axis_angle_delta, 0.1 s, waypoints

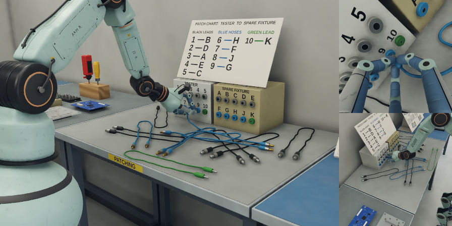R 643 71 56, 83 -16 -53, -55 -9 -83, 7, tips 0 -10 146, 12 4 145, -11 5 144. Base. Camera -370 -846 415, 67 69 -26, 71 -70 -4

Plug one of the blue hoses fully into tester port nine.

position: -0.3 0.0 0.0; rotation: -0.15 0.85 0.50 1.0; gripper: 0.9; thumb: 0.0 -0.1 0.0; index: 0.2 0.1 0.0; middle: -0.2 0.1 0.0
base: 0.0 0.0 0.0
